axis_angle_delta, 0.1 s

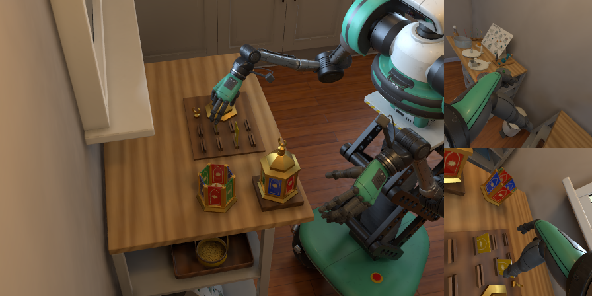R 448 -411 147, 14 -21 -97, 89 45 4, 96, tips 15 -9 124, 24 103 125, 6 103 125, -10 40 66, -21 39 60. L 534 217 392, 59 -56 -58, -70 -71 -3, 96, tips 15 12 123, 21 -106 124, 4 -106 125, -13 -107 122, -28 -104 102. Base. Camera 1137 772 1298, -36 -62 -70, -86 50 -1

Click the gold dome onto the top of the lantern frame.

right position: -2.5 -4.9 -0.6; rotation: 0.23 0.15 -0.96 15.6; thumb: 0.0 0.0 0.0; index: 0.0 -0.1 0.0; middle: 0.0 -0.1 0.0; ring: 0.0 0.0 0.0; little: 0.0 0.0 0.0
left position: 0.0 0.0 0.0
